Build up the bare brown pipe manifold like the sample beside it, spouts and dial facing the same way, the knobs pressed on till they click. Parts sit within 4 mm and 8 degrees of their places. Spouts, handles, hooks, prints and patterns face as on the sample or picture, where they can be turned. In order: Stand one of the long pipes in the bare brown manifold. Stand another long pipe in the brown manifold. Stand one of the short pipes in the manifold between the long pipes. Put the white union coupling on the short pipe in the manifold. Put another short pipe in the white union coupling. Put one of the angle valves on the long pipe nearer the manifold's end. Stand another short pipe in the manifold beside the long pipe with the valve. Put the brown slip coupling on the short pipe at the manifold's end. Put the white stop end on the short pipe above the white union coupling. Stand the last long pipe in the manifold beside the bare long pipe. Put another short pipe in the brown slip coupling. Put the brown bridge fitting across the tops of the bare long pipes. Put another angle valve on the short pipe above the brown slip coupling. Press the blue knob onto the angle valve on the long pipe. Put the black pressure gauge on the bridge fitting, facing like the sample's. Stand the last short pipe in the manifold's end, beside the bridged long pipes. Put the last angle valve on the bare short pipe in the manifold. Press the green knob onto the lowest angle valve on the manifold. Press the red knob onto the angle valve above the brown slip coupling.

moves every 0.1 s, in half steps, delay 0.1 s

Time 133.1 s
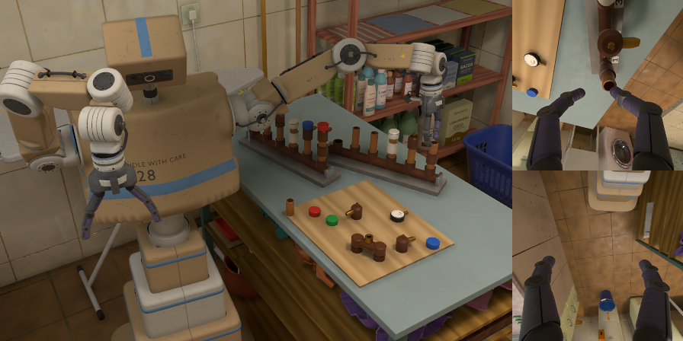C532 R423675486500600500594500535126t500426646i500574647e377611517 L624708624512599489557502582037t500527646i500473646e555636623

L432516420503506505500
L434520420503506505500
L435520418503504505500
L435520418501504504500
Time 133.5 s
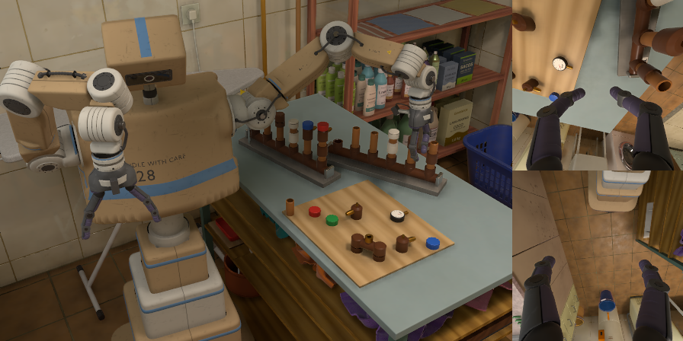C532 R423675486500600500594500535126t500426646i500574647e378611517 L610711606509599493560500580037t500527646i500473646e550630627

L433522418501504504500
L435522418501504504500
L436520421503504506500
L435520418503506506500
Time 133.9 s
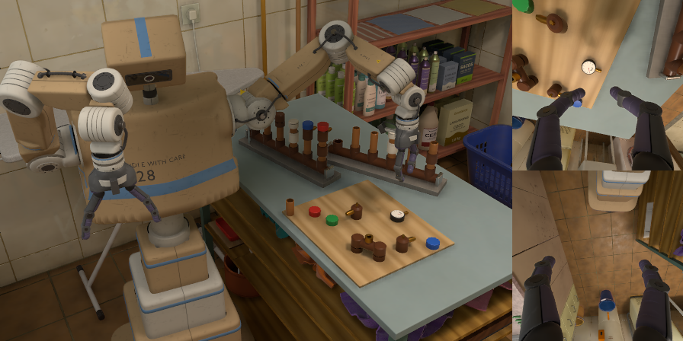C532 R423675486500600500594500535126t500426646i500574647e378611517 L597716587507600495562500578037t500527646i500473646e550630626

L435522418501506504500e513502451
L435522418501504504500e510500443
L437520419501504504500e509500435
L435520416501504504500
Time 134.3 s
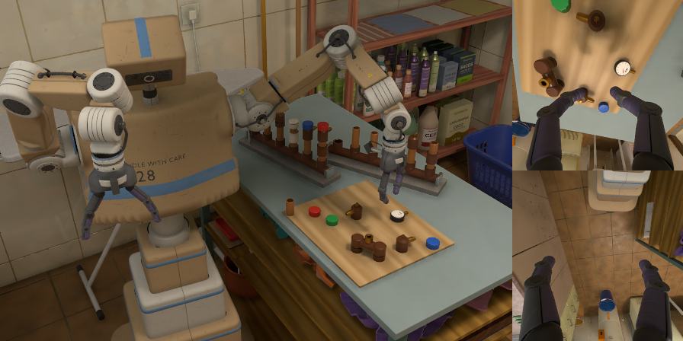C532 R423675486500600500594500535126t500426646i500574647e378611517 L583721569504600498565499576037t500527646i500473646e553630615

L438524421501504506500
L440530425501504506500
L455532445
L474532470498502502500
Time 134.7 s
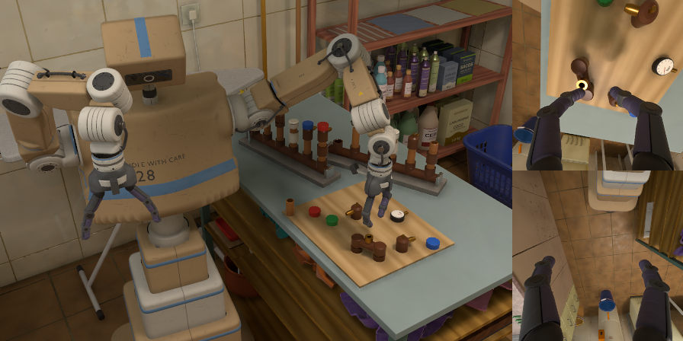C532 R423675486500600500594500535126t500426646i500574647e377610517 L570727551501600501567499574037t500527646i500473646e554630598

L489520488
L496506499
hold
L498496502500500500500
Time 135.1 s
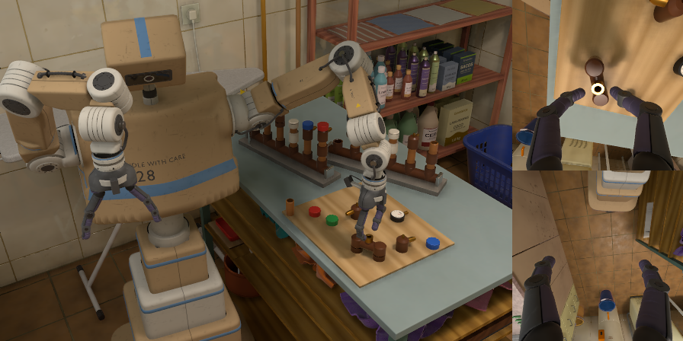C532 R424675486500600500594500535126t500426646i500574647e377610517 L566732547500600500568500574037t500527646i500473646e554633594

Lt500497500i500503500
L500504500t500495500i500504500
L500516500t500495500
L500520500t500495500i500504500
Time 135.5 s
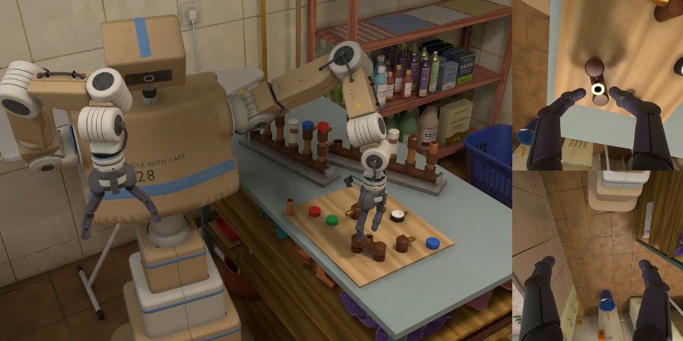C532 R423675486500600500594500535126t500426646i500574647e377610517 L567733547500600500568500574033t500524646i500475646e554633593

L498516500t500495500i500504500
L498508502t500495500i500504500
Lt500495500i500504500
Lt500495500i500504500
